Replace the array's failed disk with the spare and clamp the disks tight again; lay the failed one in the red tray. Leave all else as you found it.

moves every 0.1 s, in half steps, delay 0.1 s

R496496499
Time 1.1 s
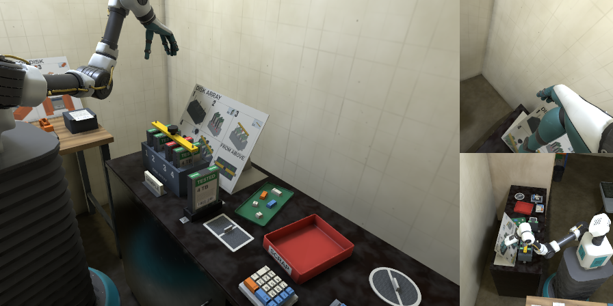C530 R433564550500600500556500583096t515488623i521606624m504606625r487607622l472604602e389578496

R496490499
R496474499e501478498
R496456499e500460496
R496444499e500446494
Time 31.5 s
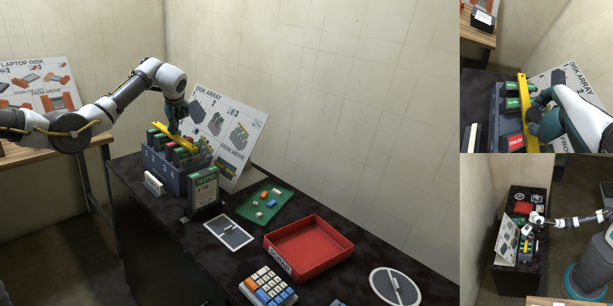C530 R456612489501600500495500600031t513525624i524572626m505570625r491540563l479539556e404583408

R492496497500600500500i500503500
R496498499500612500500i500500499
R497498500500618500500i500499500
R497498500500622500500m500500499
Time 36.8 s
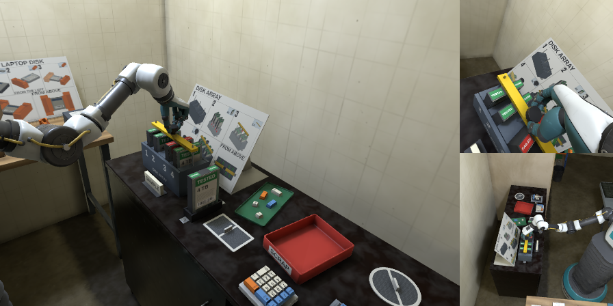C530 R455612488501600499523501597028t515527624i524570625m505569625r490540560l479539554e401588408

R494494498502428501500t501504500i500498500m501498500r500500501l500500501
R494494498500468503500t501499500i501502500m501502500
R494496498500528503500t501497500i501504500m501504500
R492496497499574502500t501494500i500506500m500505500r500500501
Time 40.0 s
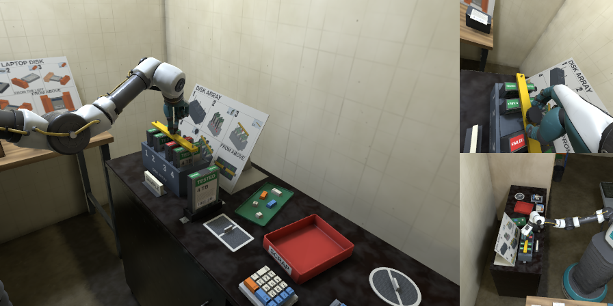C530 R455612488500600500512500599040t515520624i524575626m506575625r490540564l479539558e403586407

R493494500500610500500r500500502l500500502
R494496501500614500500t500499500
R496496502498618499500r500500501
R497498500498618499500
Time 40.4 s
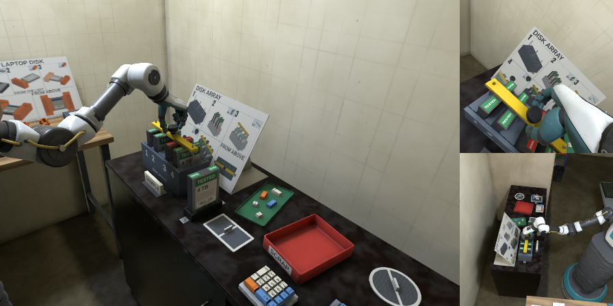C530 R455612488499600500578501562041t515519624i523575626m506575625r490540566l479539559e392591412

R497494500500616497500
R496496499498602499500t500504500i500495500m500496500
R496494499498570499500
R497494498498526499500t500504500i500494500m500496500
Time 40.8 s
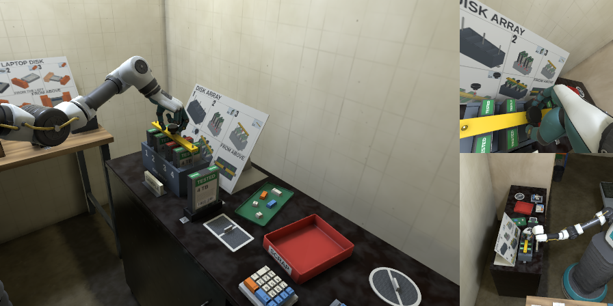C530 R455612489499600500600501499036t515522624i524572626m506572625r490540566l479539560e386581423

R497496498498472499500t500503500i500500499m500496500
R498496496498432499500t500501500i500498499m500499500
R496496495500406500500t501512497i499492498m500494498r500500498l500500499
R497494498500390500500t502526492i498484497m500488496r500500497l501500497
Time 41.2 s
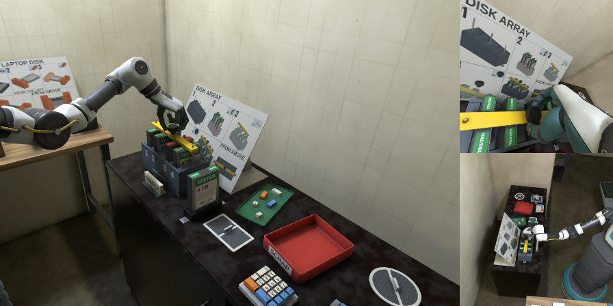C530 R455612488500600499594500534031t516525624i524571625m506570625r490540566l479539559e388588417

R496494499500382500500t503530489i498482495m500485494
R496494499502380501500t503531488i498480494m500484494r500500497l501501497
R494494501502382501500t503530488m500485494r500500497
R493494500502386501500t503527490i498482495m500486495l500500498
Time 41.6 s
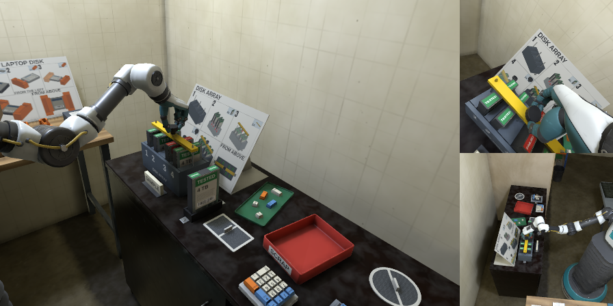C530 R456612488500600499540501592027t515528623i524570625m506569625r490540562l479540556e399590408

R493494500502402501500t502516495i499489497m500492497r500500499
R491494498500432503500t501503500i500498500m500498500r500500501l500500501
R491494498500474503500t501498500i500502500m500502500
R492494497499532502500t501497500i500504500m500504500
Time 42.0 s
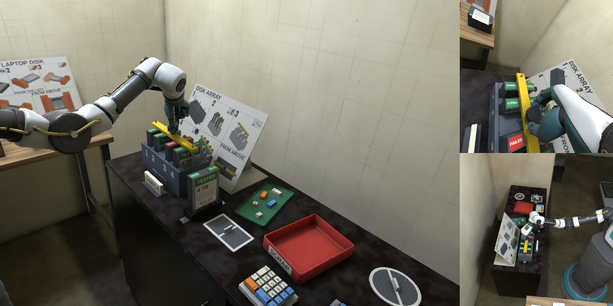C530 R456612489500600500493500600030t513525624i524571625m506570625r490540562l479540556e405581409

R492496497500578500500t502497500i500505500m500504500r500500501
R492498497500604500500i500503500
R496498499500614500500i500501500
R497498500500618500500i500499500
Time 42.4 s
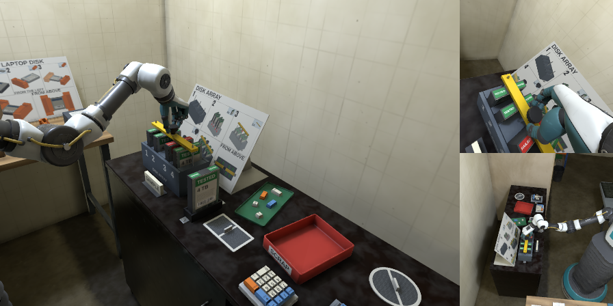C530 R455612488500600500552500586037t515523624i524575625m506574625r490540563l479540556e397591409

R497498500500622500500
R497496500498620499500t500498500r500500501l500499501
R497494500498616499500t500500501i500499500m501499500r500500504l500499503
R497494500500594497500t500503501i500495500m501495500
